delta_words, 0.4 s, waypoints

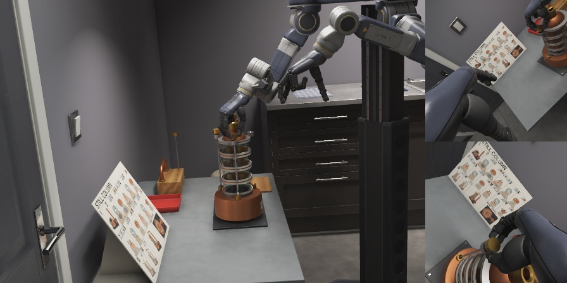R 42 421 1757, 1 100 0, -94 1 -33, 19, tips 15 30 123, 24 64 125, 5 64 124, -10 42 57, -22 41 52. L 239 261 1465, 0 100 0, 96 0 -28, 96, tips 15 12 123, 24 -106 124, 6 -106 125, -10 -41 66, -21 -39 60. Base. Camera 753, -2 24 97, 100 8 0

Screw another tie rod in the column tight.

R near 2 tipaway 1 cw 39 close 14t501506498i500497499m500498499r500501499l500500499 L right 0t500500499i500500500m500500500r500500499l500500500 B500500500
